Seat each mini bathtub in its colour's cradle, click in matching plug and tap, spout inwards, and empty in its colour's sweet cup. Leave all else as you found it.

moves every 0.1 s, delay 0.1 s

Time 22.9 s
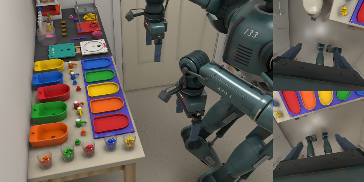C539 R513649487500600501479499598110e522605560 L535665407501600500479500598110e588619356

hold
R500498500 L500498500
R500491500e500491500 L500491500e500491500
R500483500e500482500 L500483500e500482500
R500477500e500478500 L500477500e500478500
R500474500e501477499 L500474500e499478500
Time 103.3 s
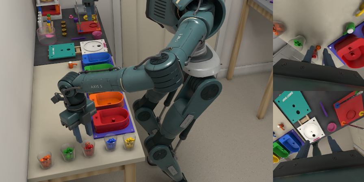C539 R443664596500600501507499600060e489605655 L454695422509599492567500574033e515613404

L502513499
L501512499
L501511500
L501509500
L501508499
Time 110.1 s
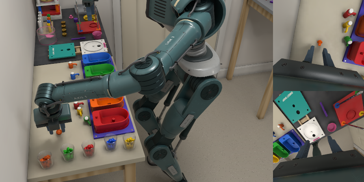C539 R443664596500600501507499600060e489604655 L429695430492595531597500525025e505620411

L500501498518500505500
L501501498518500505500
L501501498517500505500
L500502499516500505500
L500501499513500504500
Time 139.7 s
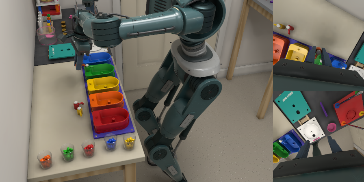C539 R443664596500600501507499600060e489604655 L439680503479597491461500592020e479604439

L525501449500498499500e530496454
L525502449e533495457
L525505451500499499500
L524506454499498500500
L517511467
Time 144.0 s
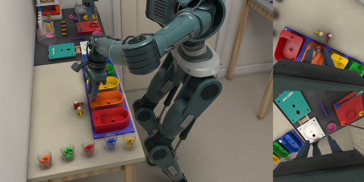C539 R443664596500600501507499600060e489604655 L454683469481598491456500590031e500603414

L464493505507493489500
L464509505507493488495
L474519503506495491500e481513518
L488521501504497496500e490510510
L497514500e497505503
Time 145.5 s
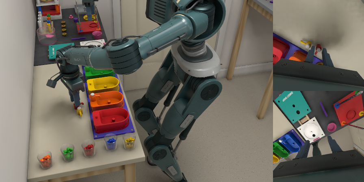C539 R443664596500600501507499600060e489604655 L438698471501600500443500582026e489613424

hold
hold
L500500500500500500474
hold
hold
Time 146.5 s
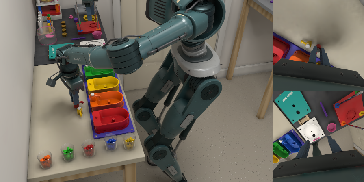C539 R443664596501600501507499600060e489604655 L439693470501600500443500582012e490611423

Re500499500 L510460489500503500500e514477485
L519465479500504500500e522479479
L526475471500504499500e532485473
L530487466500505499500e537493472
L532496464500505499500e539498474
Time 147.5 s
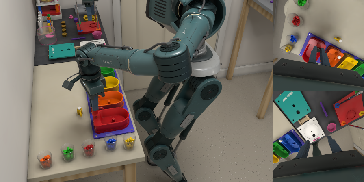C539 R443664596500600501507499600060e489604655 L462681444501600501455500589012e520604402

L501504499
hold
hold
L499500501
L499500502499501500500
L499501501
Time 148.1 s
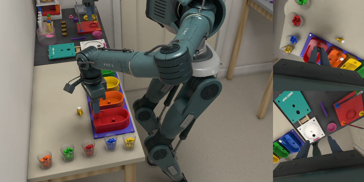C539 R443664596500600501507499600060e489604655 L462682443501600501454500589012e520604402

L499502500
L500503500
L500503501
L500503500
L500504500
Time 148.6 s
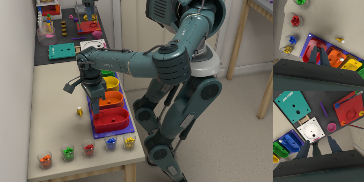C539 R443664596500600501507499600060e489604655 L462683444501600500455500589012e519605402

L500507500
L500509500
L500508500
L500509500
L500510500
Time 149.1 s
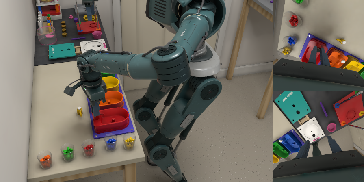C539 R443664596500600501507499600060e489604655 L462686444500600500455501589012e518606402

L500512500
L500512500501500499500
hold
L501508500
L501504500
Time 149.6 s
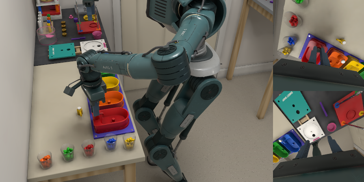C539 R443664596500600501507499600060e489604655 L462686444501600500455501589012e518606403

L500500500
L500497500
L500496500
hold
hold
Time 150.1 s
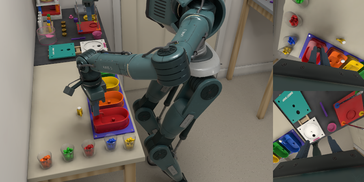C539 R443664596500600501507499600060e489604655 L462685444501600500455500589012e519606402

hold
L500502500
L500504501500500500511
hold
hold
hold
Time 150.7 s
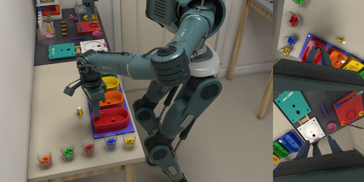C539 R443664596500600501507499600060e489604655 L462686444501600500455500589023e518606402

L500499500
L500491500
L498483501500502500500e501491500
L495487505500509500500e495492502
L492496509500515500511e489497505
L490501510500517500500
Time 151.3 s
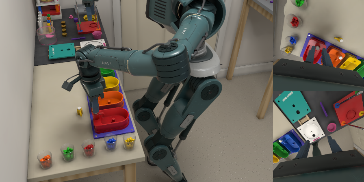C539 R443664596500600501507499600060e489604655 L460681446501600500463500593024e516603403

L489501509500518500500
L489500510500518500500
L490501510500518500500
L489501510500518500500
L489501510500517500500
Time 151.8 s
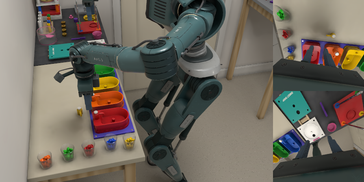C539 R443664596500600501507499600060e489605655 L455681451501600500496500600034e509604407

L490502510500517501500
L490502510500518501500
L490501509500518500500e486498509
L490502510500517500500
L490504510500517500500
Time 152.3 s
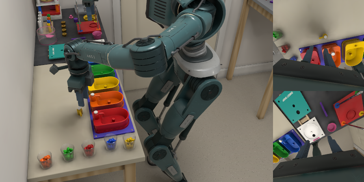C539 R443664596500600501507499600060e488603655 L449682456501600500529500596034e503604411

L491505509500518500500
L491505509500518500500
L491508509500518500500
L492511508500517501500
L493513506500516501500
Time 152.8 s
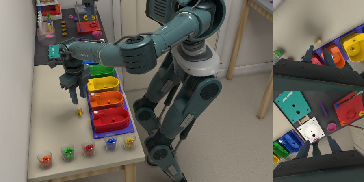C539 R443664596500600501507499600060e488603655 L444686461501600500559500581034e497607416

L496514504500513500500
L498513502500509500500
L499508501
L500503500
L500500500
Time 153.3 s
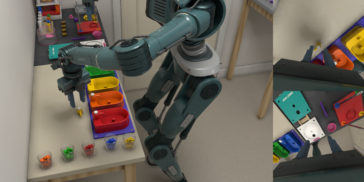C539 R443664596500600501507499600060e489603655 L443692463500600500572500569034e495610418

hold
L500502500e498496501
L501512500e499502501
L501521500500500499500e499511502
L500523500e497511504
L500520500
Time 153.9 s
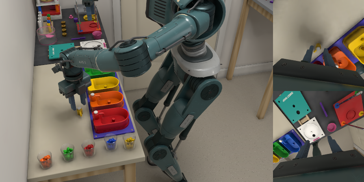C539 R443664596500600501507499600060e489604655 L443698463501600500572499569034e494612419

L500513500
L500507499
hold
hold
L500500500500499500466
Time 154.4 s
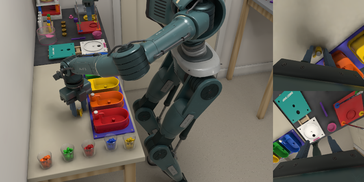C539 R443664596500600501507499600060e489604655 L443703463501600500572499569034e494614420

hold
hold
hold
hold
hold
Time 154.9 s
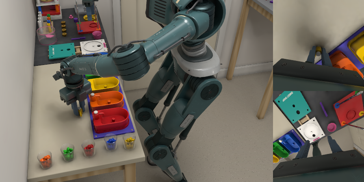C539 R443664596500600501507499600060e489604655 L443703463501600500571499570019e494615420

L500498500
L500488500500498500500
L500476501500495500500
L501471504500489500500
L502470506500484500500
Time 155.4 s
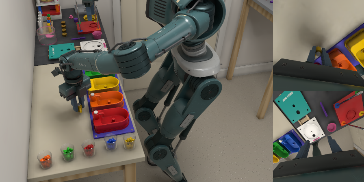C539 R443664596500600501507499600060e489604655 L443696463501600500567499574019e495612418

L502475508500482500500
L502480510500482500500e498489501
L503485512500482500500e497490503
L504489513501482500500e497493503
L504492514501482500500
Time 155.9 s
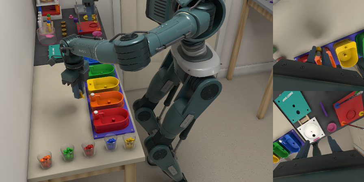C539 R443664596500600501507499600060e489604655 L444684468501600500539500592019e495606418

L503494514500482499500
L503496515500482499500
L504497515500482500500
L505498516500482500500
L504499516500482500500
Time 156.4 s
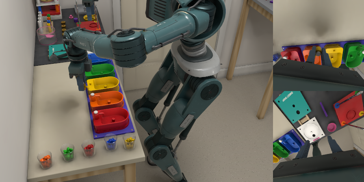C539 R443664596500600501507499600060e489604655 L447682476501600501506499600019e492605421

L504500516500482500500
L504501516500482500500e493498508
L504501516500481500500
L504500515500482500500
L504501515500482500500
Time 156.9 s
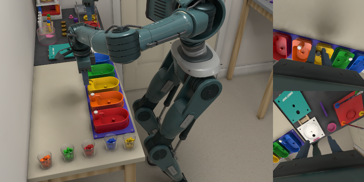C539 R443664596500600501507499600060e489604655 L449682485501600500472500596019e489604425

L504503515500482500500
L504504515500482500500
L504505514500483500500
L503509509500488500500
L501512504501493500500
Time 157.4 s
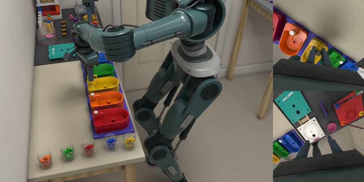C539 R443664596500600501507499600060e489604655 L451684493501600500442501581019e485607430

L500509502
L500503501500499500500
hold
hold
L499501499
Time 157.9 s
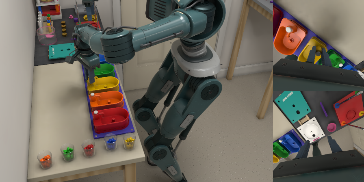C539 R443664596500600501507499600060e489604655 L451687493501600501439500579019e484608430

L498501499
L499501499
L500501500
L500502500
L500503500
